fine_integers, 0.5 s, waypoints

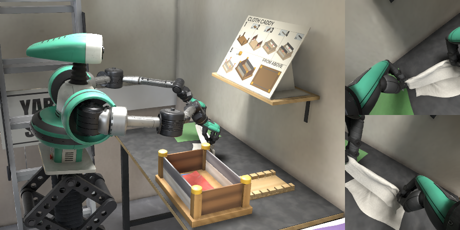R 655 21 883, 3 10 -99, 99 -11 1, 0, tips 18 41 122, 24 47 125, 6 44 123, -10 43 56, -22 42 51. L 674 186 925, 1 -6 -100, -100 5 -1, 0, tips 14 -39 125, 24 -49 125, 7 -51 127, -10 -43 56, -22 -42 51. Base. Camera -215 -1569 1660, 37 87 -34, 92 -38 2
65533,2133,88294,-22957,-20516,-1362,0,1798,4059,12194,2380,4682,12459,579,4385,12333,-1013,4266,5565,-2190,4191,5079,67419,18649,92513,21426,-22494,737,0,1358,-3933,12533,2365,-4931,12543,686,-5150,12672,-1038,-4273,5588,-2189,-4157,5093,0,0,0

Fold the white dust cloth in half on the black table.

65627,2021,91158,-22955,-20520,-1368,0,2016,7009,10497,1686,2902,11545,380,2958,11340,-1018,4259,5579,-2132,4132,5137,67344,18535,95280,21424,-22495,744,0,2041,-8303,9999,1729,-2883,11491,340,-2921,11229,-1060,-4293,5575,-2143,-4158,5077,-11,8,8
